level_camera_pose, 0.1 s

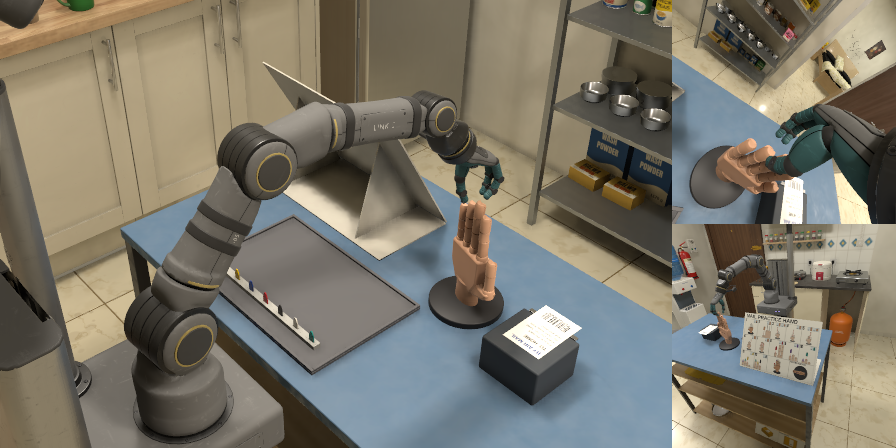R 235 869 1260, 0 100 0, 91 0 41, 28, tips 12 19 104, 20 60 105, 6 60 105. Base. Camera 1111, 0 59 80, 100 0 0
R559717565500600500591500541028t500500500i500500500m500500500 B500500500

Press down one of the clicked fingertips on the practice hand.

R559722565500600500590500543028i500499500
